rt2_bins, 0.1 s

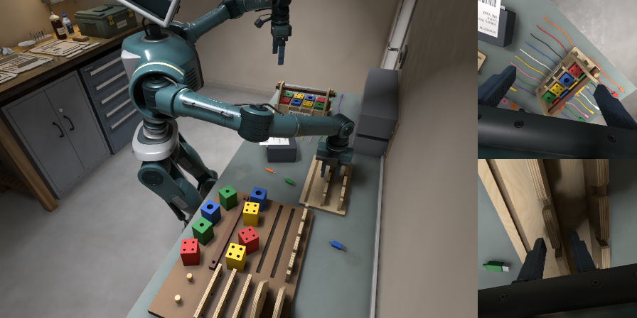R 589 -307 885, 0 0 -100, 89 -45 0, 34. L 468 110 1163, 0 0 -100, 0 100 0, 110. Base. Camera 232 -1022 1599, 4 76 -65, 100 -8 -3

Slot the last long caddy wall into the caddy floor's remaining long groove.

0 128 128 129 128 128 128 177 128 128 128 128 128 128 0 128 128 128
